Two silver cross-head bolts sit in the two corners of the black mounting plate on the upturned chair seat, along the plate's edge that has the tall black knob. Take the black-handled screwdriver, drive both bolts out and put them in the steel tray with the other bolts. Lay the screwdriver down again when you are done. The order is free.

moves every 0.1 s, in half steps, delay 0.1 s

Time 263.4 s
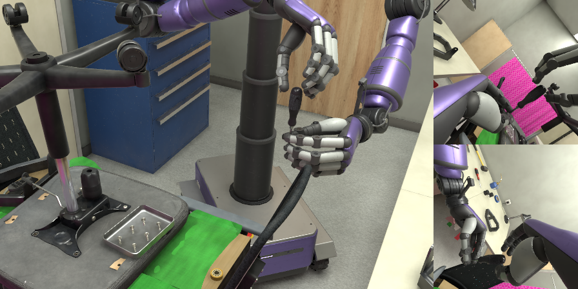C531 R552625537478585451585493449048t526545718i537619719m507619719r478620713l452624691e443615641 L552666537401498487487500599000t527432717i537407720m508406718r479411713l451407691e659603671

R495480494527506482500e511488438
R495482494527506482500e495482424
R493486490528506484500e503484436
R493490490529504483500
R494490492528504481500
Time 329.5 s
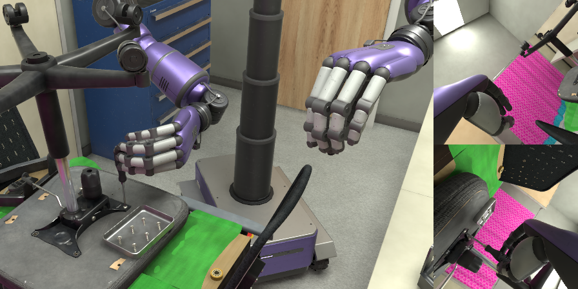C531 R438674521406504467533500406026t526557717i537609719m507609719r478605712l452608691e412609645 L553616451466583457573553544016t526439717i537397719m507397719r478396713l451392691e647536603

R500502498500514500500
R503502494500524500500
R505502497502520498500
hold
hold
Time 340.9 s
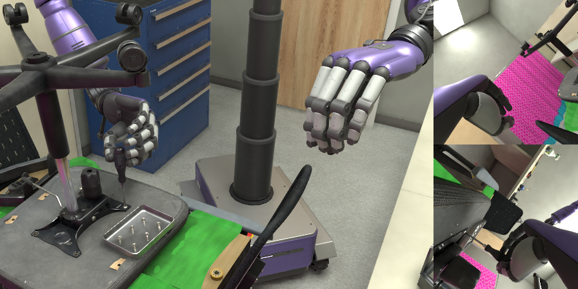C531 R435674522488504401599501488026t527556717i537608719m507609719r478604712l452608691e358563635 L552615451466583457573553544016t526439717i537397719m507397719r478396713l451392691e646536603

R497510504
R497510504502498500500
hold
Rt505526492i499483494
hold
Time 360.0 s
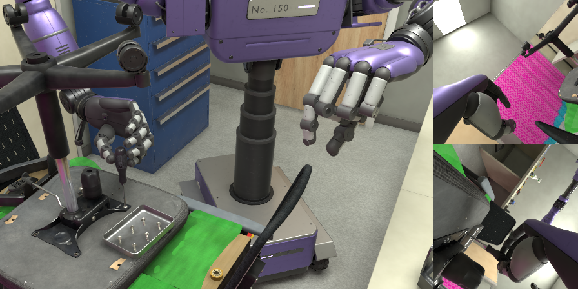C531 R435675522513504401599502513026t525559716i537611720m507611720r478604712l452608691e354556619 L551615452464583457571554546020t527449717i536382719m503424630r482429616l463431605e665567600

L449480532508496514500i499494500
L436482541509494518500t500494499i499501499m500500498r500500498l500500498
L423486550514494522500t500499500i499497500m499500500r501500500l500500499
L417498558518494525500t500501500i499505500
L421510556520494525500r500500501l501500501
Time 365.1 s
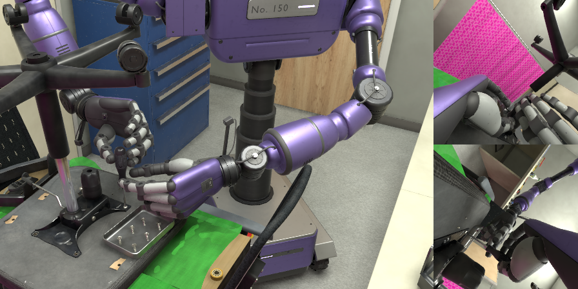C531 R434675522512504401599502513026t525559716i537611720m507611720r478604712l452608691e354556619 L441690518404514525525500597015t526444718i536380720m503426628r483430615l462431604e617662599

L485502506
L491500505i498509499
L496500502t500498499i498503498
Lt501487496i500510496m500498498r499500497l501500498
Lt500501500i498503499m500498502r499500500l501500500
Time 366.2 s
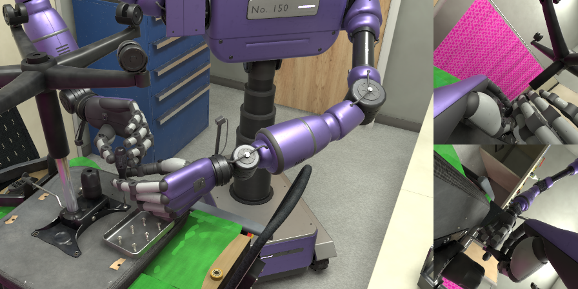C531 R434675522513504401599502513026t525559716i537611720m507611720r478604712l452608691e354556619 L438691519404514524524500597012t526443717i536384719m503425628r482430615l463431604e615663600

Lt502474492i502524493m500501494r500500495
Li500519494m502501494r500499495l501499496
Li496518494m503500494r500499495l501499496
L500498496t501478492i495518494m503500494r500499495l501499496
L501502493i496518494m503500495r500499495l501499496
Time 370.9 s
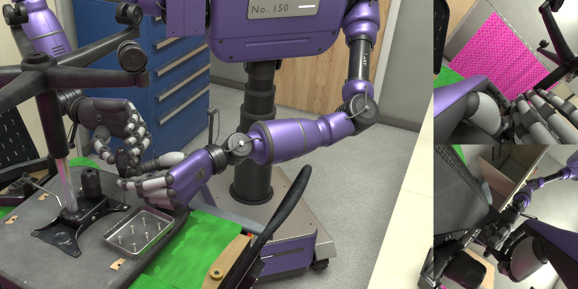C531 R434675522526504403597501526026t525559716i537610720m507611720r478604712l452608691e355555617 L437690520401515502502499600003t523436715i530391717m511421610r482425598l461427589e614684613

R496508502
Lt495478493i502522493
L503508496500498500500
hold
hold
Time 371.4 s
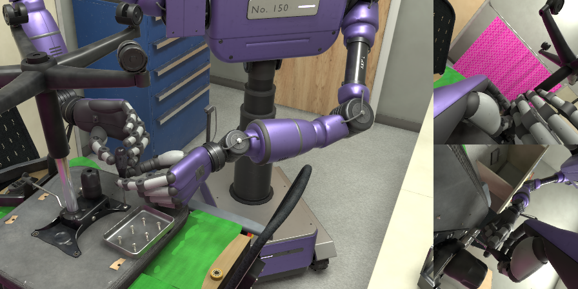C531 R434675522528504404596501528026t525559716i537610720m507611720r478604712l452608691e355555617 L437690520401514499499499600003t522436716i530392718m511421610r482425598l461427589e613686615

hold
Le498498496
Le501492493
Le502488490
R499508503502496499500 L501508497497496499500e499492494
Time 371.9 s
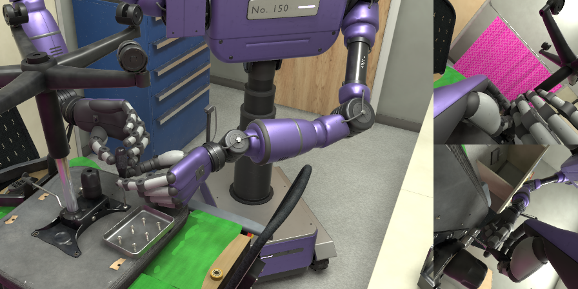C531 R434675521527504404596501528026t525559716i537610720m507611720r478604712l452608691e355555617 L437690520401514499499499600003t522436716i530392718m511421610r482425598l461427589e613685614

R496508502502488499500 L500510500497490499500e487516514
R494508501502482499500 L501508502499486498500e478534532
L500508500499488498500e480528526
R496508502
hold
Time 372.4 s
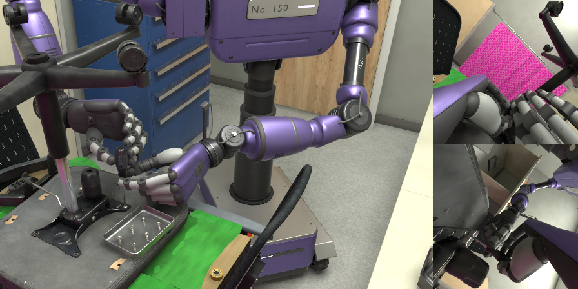C531 R434675521536504407593501536025t525559716i537611720m507611720r478604712l452608691e356556616 L437690520401514492492499600003t522436716i530392718m511421610r482425598l461427589e611689617

hold
R498508505503498501500
hold
R499508503 Le500494496
Le502486487
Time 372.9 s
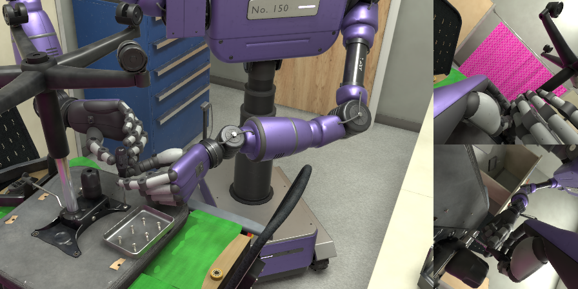C531 R434675521535504407593502536025t525559716i537611720m507611720r478604712l452608691e356555616 L437690520401514492492499600003t522436716i530392718m511421610r482425598l461427589e612688616

Le505482484
R497508504502494499500 L501508497499496498500e499490494
R496508500502484499500 L500508500499488498500e487512514
R494508501502482499500 L500508500499486498500
hold
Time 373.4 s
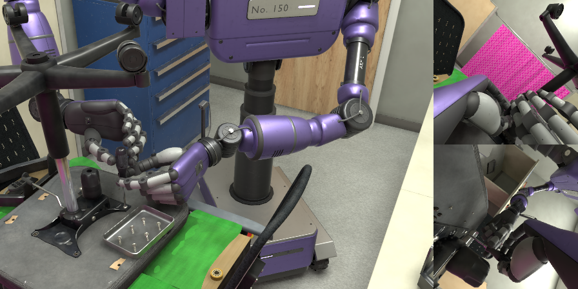C531 R434675521543504410590501543025t525560716i537611720m507611721r478604712l452608691e356556614 L437690520402514486486499599003t522436716i530392718m511421610r482425598l461427589e611688616

hold
hold
hold
L501508497497498499500
Le496500502
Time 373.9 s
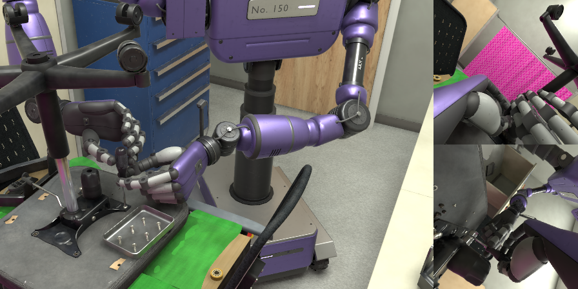C531 R434675521543504410590501543025t525560716i537611720m507612721r478604712l452608691e356556614 L437690520402514486485499599003t522436716i530392718m511421610r482425598l461427589e610689617

Le502488490
Le505480484
Le504478482
R496508502502492499500 L501508497499494498500
R496508500502484499500 L500510500499486498500e483510511
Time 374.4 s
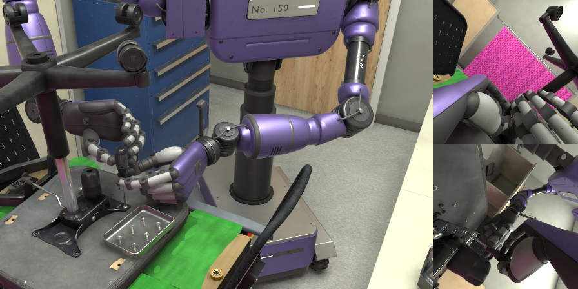C531 R434675521544504410590501544025t525560716i537611720m507612721r478604712l452608691e356556614 L437690520402514484484499599003t522436716i530392718m511421610r482425598l461427589e612685614

R494508501503484501500t510526492m500490496 L500510500499486498500e481516515
hold
R500508504 L501508497
hold
hold
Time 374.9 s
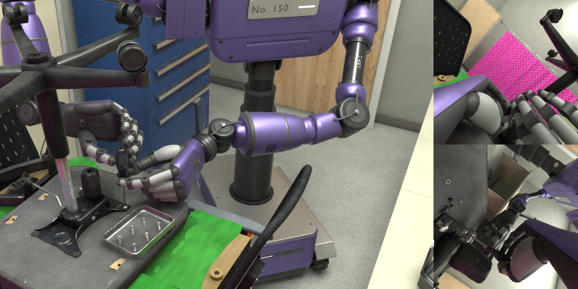C531 R433675521549504413587501549025t525560716i537611720m507612721r478604712l452608691e356557613 L437690520403514479478499598003t522436716i530392718m511421610r482425598l461427589e609686615

Le497498499
Le502488490
Le504478482
Le503474480
R499508503502496499500 L501508497499496498500e500478484
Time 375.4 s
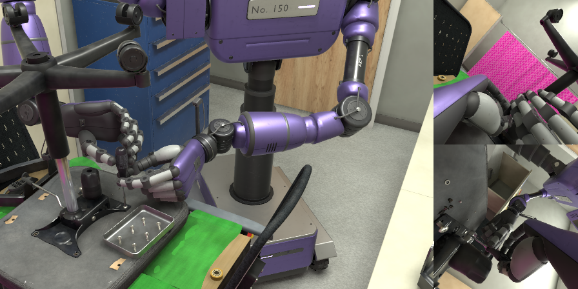C531 R433675521549504413587501549025t525560716i537611720m507612721r478604712l452608691e356557613 L437690520403513479478499598003t522436716i530392718m511421610r482425598l461427589e611682612

R498508501502488499500 L501508497499492498500e489500501
R496508500502482499500 L500510500499490498500e482520517
L499508498499492498500e484518517
Le490510510
R500508504501498502500
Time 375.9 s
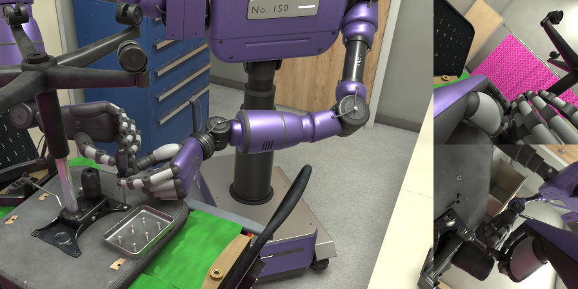C531 R433675521555504417583501556025t525560716i537611720m507612721r478604712l452608691e356559611 L437690520405514474473499596003t522435716i530392718m511421610r482425598l461427589e608683613

L501510497
hold
hold
Le500488491
Le503476480
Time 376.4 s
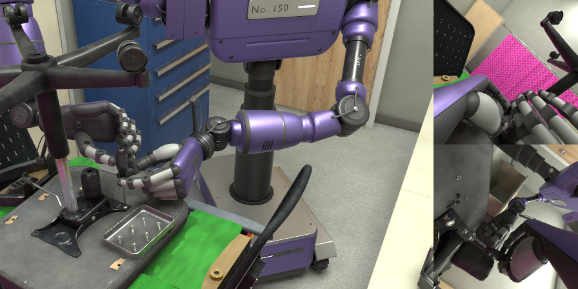C531 R433675521555504417583502555025t525560716i537611720m507612721r478604712l452608691e356559612 L437690520404514474473499596003t522435716i530392718m511421610r482425598l461427589e609683613

Rt510524492m501489495 Le502470478
Lt496479493i502523492e503470480
R499508503502492499500 L501508497499496498500
R496508502503488501500 L500508500499492498500
R496508502503488501500 Le487518514
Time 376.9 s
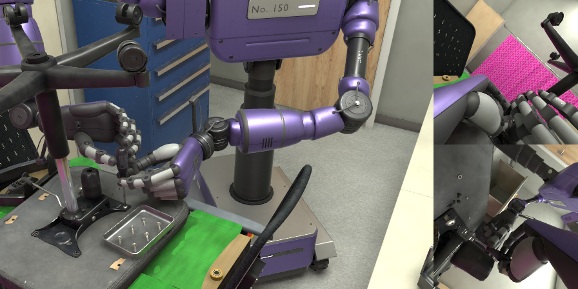C531 R433675521558504418582501558025t525560716i537612720m507612721r478604712l452608691e356559611 L437690520405513471471499596003t521436716i530392718m511421610r482425598l461427589e608678610

R497508504 L499508498499496498500
hold
hold
hold
R502508504500508500500 L503508494499508498500e511510503
R504506507500518500500 L504508491499518498500e523514506
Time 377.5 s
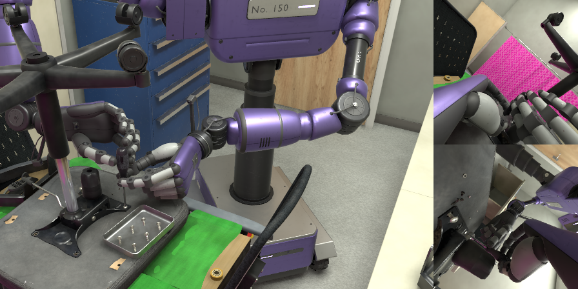C531 R433675521559504419581501559024t524561716i537611720m507612720r478604712l452608691e356559611 L437690520405514471471499596002t519435715i530391718m511421610r482425598l461427589e608680611

R507506510503522501500 L504508491499522498500e527514504
R505504509503520501500 L505508493497520499500e522510502
R502506508 L504508495497512499500e511508503
R500506504502500499500
hold
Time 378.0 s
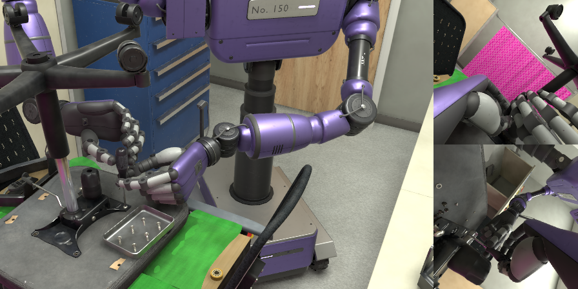C531 R434675521544504411590502545024t525561716i537611720m507611720r478604712l452608691e356556614 L437690520402514488488500599003t519435716i530391718m511421610r482425598l461427589e613680610

hold
Lt499486495i502517494
Lt499496499i500505499
Lt500501500i500499500l500500501
Ll500500501
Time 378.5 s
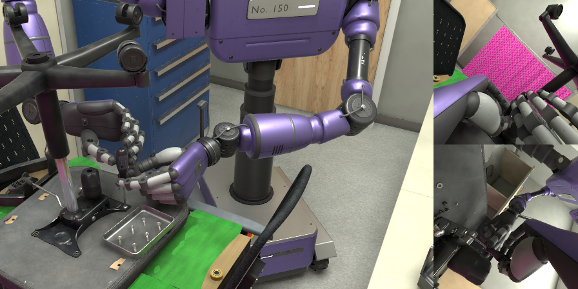C531 R434675521545504411589501545024t525561716i537611720m507611720r478604712l452608691e356556614 L437690520402514487487500599004t520436716i530391718m511421610r482425598l461427589e613681610

Ll501500500
R498506505 Ll501500500
Lt499498499i500501500
L500498500500502500500t499497499
L500498496500514500500r501500500l499500500e509490491
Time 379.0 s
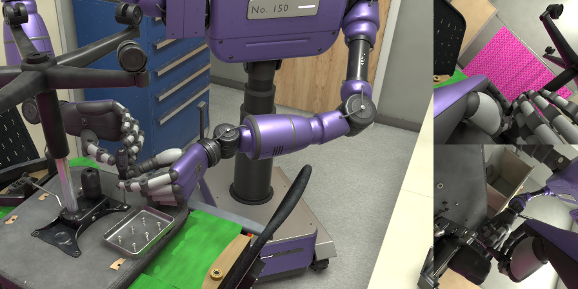C531 R433675521545504411589501545024t525561716i537611720m507611720r478604712l452608691e356556614 L437691519402514487487500599006t519438716i530390718m511421610r482425598l461427589e613681611

L502496490500528500500t500496499e516474480
L505496488500536500500e517454468
L505494488500536500500e508436460
R500506504 L505494488499534498500t501496499e494426458
L506496490500528496500e485426463
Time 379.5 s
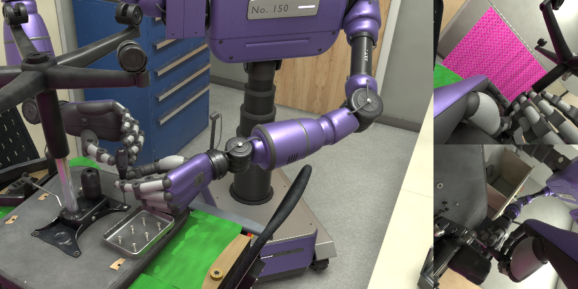C531 R434675521545504411589501545024t525561716i537611720m507611720r478604712l452608691e356556614 L437691519402513517518500598005t519437716i530391718m511421610r483425598l460427589e615670604

L505492493498516496500t501495499r499500500l501500500e487448475
hold
hold
Ll501500500
L502498499t501494499
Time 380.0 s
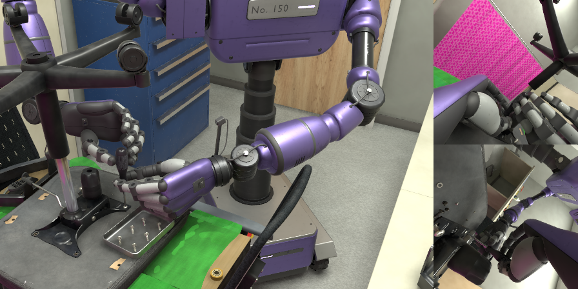C531 R434675521545504411589501545024t525561716i537611720m507611720r478604712l452608691e356556614 L438690519404514524525500597005t519437716i530390718m511421610r482425598l460427589e614664600

Lt503504499i500493500m500501503r500501502l501501502
L502496499t505512500i498489500m500501510r501503507l501503506
L502492499t508515501i497489501m500504513r501502506l501504509
L499492503t506512502i498497501m500502513r500503511l501501505
L497494504t503505501i499503501m500500509l502503506
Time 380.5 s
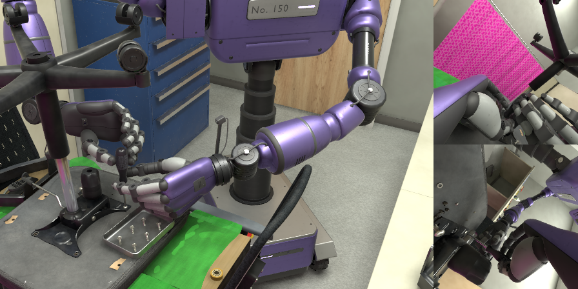C531 R434675521545504411589501545024t525561716i537611720m507611720r478604712l452608691e356556614 L438689518404514524524500597023t526452717i527379719m511425623r483428606l461430597e615663600

L499496503i499505500m500500504r499501508l502502505
Lt499500500m500499504l502502505
Lr500500503l501500503
Lr500500502l500499502
Ll500499502
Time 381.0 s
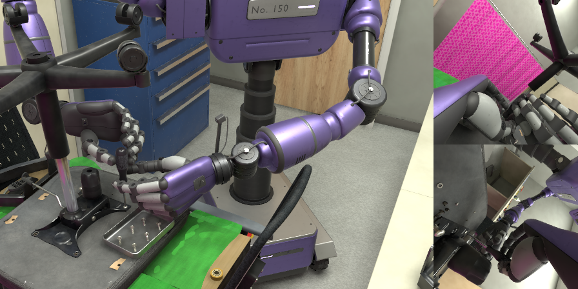C531 R434675521545504411589501545024t525561716i537611720m507611720r478604712l452608691e356556614 L438689518404514524524500597023t526453717i526383719m511424629r483429615l463432603e615663600

Lm499500501
Lt500496500i500505500
hold
Li500505500
Lt500497500i501505500
Lt500497500i501505500m499500500
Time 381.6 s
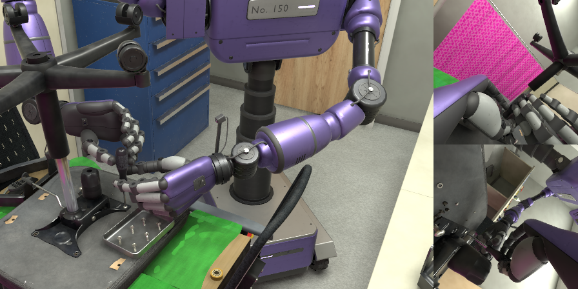C531 R434675521545504411589501545024t525561716i537611720m507611720r478604712l452608691e356556614 L438689518404514524524500597016t526449717i527388720m511424630r483429616l463432604e615663600

Li501505500
Lt500497500i501505500
Lt500497500i501505500
Lt500497500i500500499m499499500
Lt500497500i500499499
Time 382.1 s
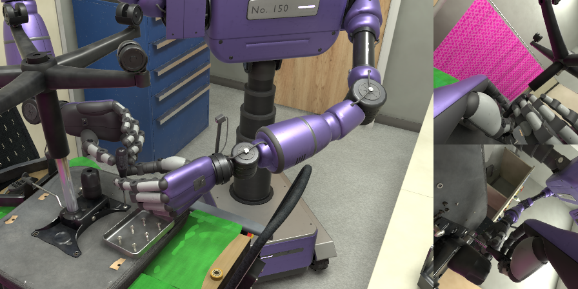C531 R434675521545504411589501545024t525561716i537611720m507611720r478604712l452608691e356556614 L438689518404514524524500597009t527444717i529393720m510424630r483429616l463432604e615663600

Lt500497500
Lt499497500i500499500
Lt499497500i500499500m499501500
Lt500497500
Lt500501500i499499500m500501500
Lt501492498i500509498m501501497r500500498l501500498
Lt502481494i502520494m501501494r500500495l501499495
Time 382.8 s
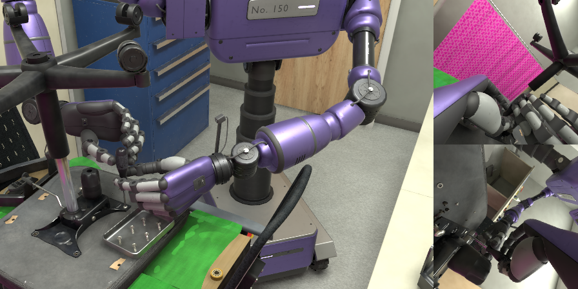C531 R434675521545504411589501545024t525561716i537611720m507611720r478604712l452608691e356556614 L438689518404514524524500597006t526440717i529392719m509424630r483429615l463432604e615663600

Lt503471490i504528490r500500495
Lm501500494r500500495l501499496
Li503527490m501500494r500499495l501499496
L501498502500500500500m501500494r500499495l501499496
Lm500500495r500499495l501499496
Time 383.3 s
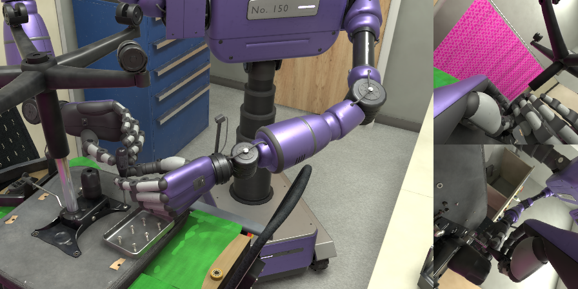C531 R434675521545504411589501545024t525561716i537611720m507611720r478604712l452608691e356556614 L438689518404514524524500597003t526438717i529394719m511424620r483429607l463430596e615663600

Lm500500495r500499495l500499496
L501498502m500500495r499499495l500499496
Lm500500495r499499495l500499496
Lm500499495r499498496l500499497
hold
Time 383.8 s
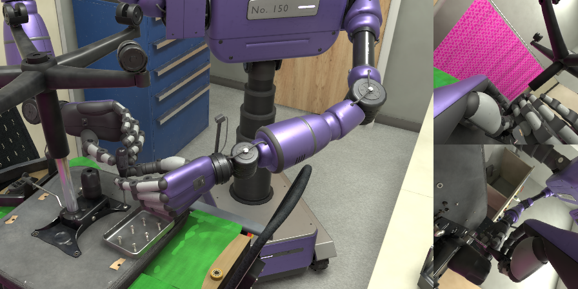C531 R434675521545504411589501545024t525561716i537611720m507611720r478604712l452608691e356556614 L438689518404514524524500597003t526438717i529394719m511423612r483428600l462428590e615662600

R499504503 L501500502m500498498r500497498l500499499
R499500503 L501506502
R500498504 L501508502
hold
hold
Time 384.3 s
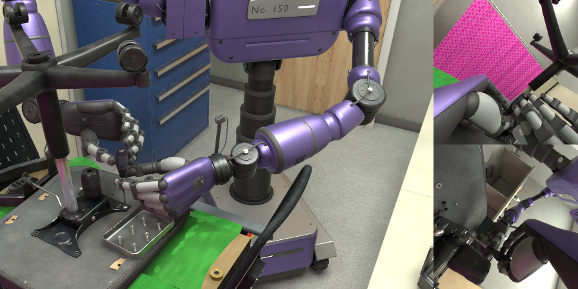C531 R434675521545505411589502545024t525560716i537611720m507611720r478604712l452608691e357556614 L438689518404514524525500597004t527438717i529394719m511422610r483425598l461427589e615663600

hold
R499500503t505513497i499490497m500494498
Rt500501500i500499500m500499500
Rt500499500i500501500m500501500r500502500l500502500
Rt500498500i500503500m500503500r500503500l500503500
Rt501497500i500504500m500504500r500505500l500504500
Rt501497500i500504500m500504500l500504500
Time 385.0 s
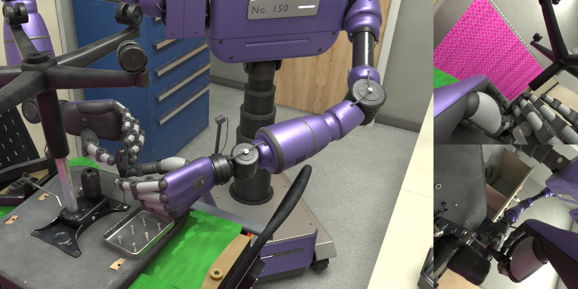C531 R434675521546505411589501546029t525558716i537613720m507613720r478607712l452610691e356556614 L438689518404514524525500597004t527438717i529394719m511422610r483425598l461427589e615663600

Rt501497500m500502500r500503500l500504500
Rt500496500i500500499m500500499r500506500l500506500
Rt500495501m500499499l500505500
hold
Rt501497501i500499500m500499500
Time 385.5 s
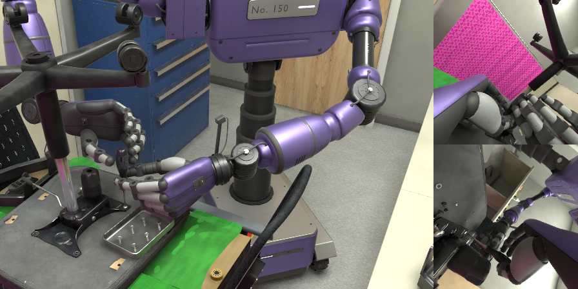C531 R434675521546505411589501546037t525552717i537615719m507615719r478615712l452618691e356556614 L438689518404514524525500597004t527438717i529394719m511422610r483425598l461427589e615663600

Rl500501500
hold
Rt500499500
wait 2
R505500504496510497500
R508498507493520495500
R511498508493528495500
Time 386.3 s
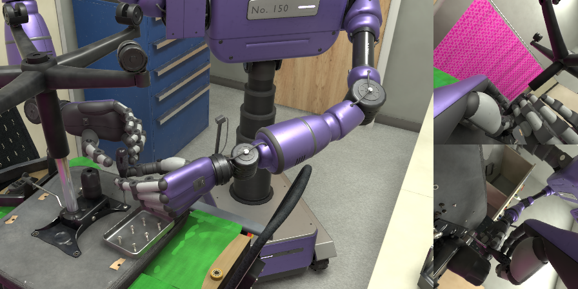C531 R434675521539501408592500539039t526549717i537614719m507615719r478615712l452619691e355558615 L438689518404514525525500597004t527438717i529394719m511422610r483425598l461427589e615663600

R511498508496532497500
R511498508500534500500
R511498508500532500500 Lt501474491i503528490
R509498509502526499500
R508500507502520499500
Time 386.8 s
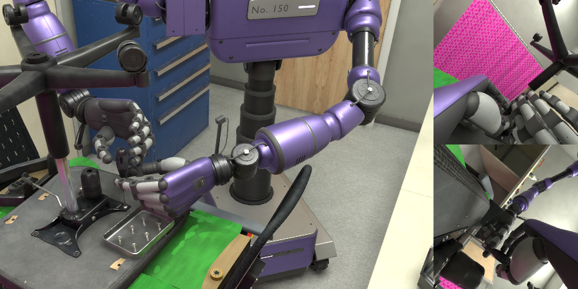C531 R435674521508500400600500508039t526549717i537615719m507615719r478615712l452619691e352561620 L438689518404514525525500597004t527437716i529393719m511422610r483425598l461427589e614663600

R506500506502510499500
L501508502
hold
hold
hold
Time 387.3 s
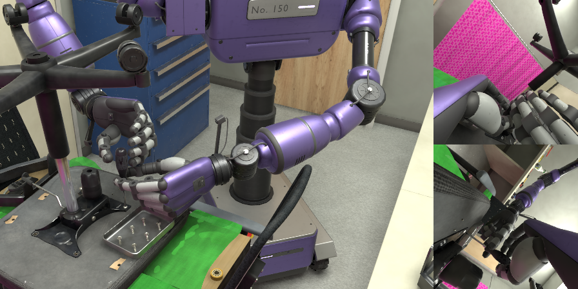C531 R435674522504500400600500504039t526549717i537614719m507615719r478615712l452619691e351562620 L438689518404514525525500597004t527437716i529394719m511422610r483425598l461427589e614663600

R500500500t500501500i500498500m500498500r500499500l500499500
R501500497t500504500i500495500m500495500r500496500l500495500
Ri500495500m500495500
Rt500504500i500495500m500499500r500496500l500495500
Rt500504501i500501500r500496500l500495500
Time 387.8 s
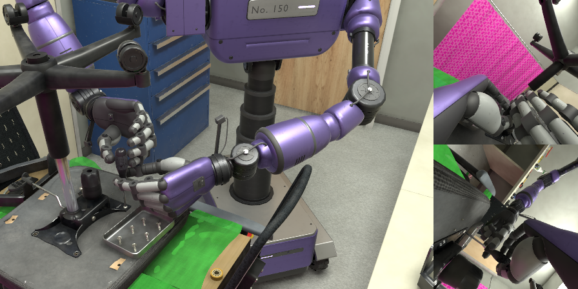C531 R436674521504500400600500504031t526553717i537610720m507611720r478611712l452614691e351562620 L437689518404514525525500597004t527437716i529393719m511422610r483425598l461427589e614663600

Rt500503501r500496500l500495500
Rt500504500m500501500r500496500l500495500
Rt500506500r500496500l500495500
Rt500502499i500499499m500499499r500499500l500499500
Rt501511496i500493498m500495498l500502500
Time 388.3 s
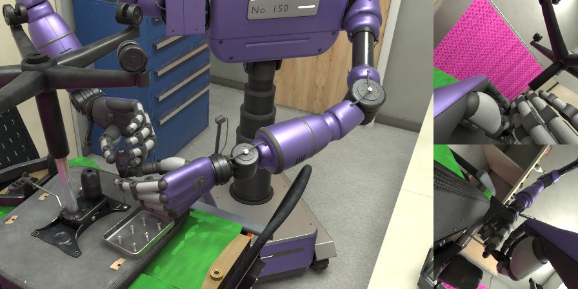C531 R435674521504500400600500504029t526558718i537612720m507613720r478605712l452607691e351562620 L438689518404514524525500597004t527437716i529393719m511422610r483425598l461427589e614663600

Rt502521493i499487497m500492498
Rt503530490i499483496m500491497
hold
R497502504500498500500 L502508504500496500500
R497506504500494500500i499484495m500491497 L500508504500492500500
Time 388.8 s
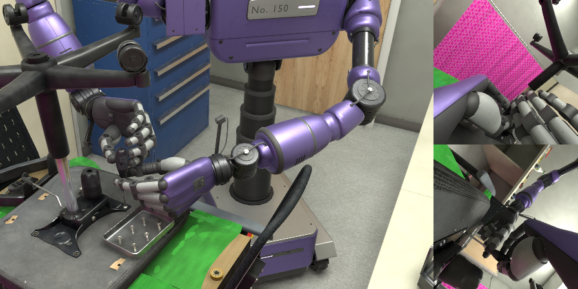C531 R435675521505500400600500505025t526560717i537610720m507611719r478606712l452610691e351562620 L438689518404514524524500597004t527437716i529393719m511422610r483425598l461427589e615664600

R496508505
R496508502500498500500 L499508503502496499500
hold
Lt501475492
hold
R495506503500492500500 L499508503499492498500
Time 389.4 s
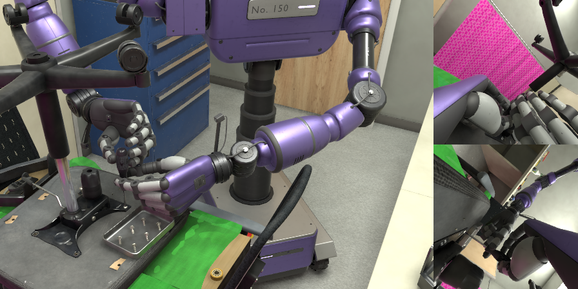C531 R435675521508500400600500508025t525560717i536610719m506612720r478606712l452610691e351562620 L438689518403514521521500598004t526437716i529393719m511422610r483425598l461427589e615665601

R490506503500478500500 L499508507499480498500
R490506503501478502500 L499508507500480500500
R494506501
L500510500501498502500
hold
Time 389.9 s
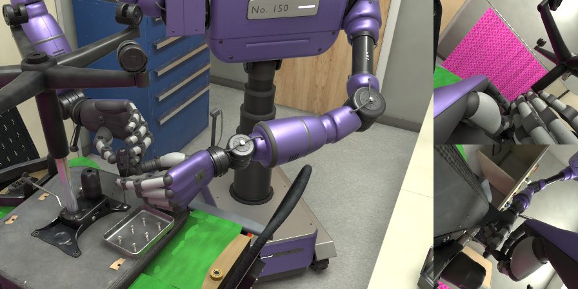C531 R435675521520500402598500520025t525560717i536611720m506612720r478606712l452610691e352560619 L438689519402514511511500599003t526437717i529393719m511422610r483425598l461427589e617673605

hold
R495506503500492500500 L497508504500492500500e488530520
R491506500500478500500t505527491m501489496 L499510507502480499500e482562543
R489506501501476502500 L499510507502478499500e479564545
R494506501 L497508504500488500500e482540530
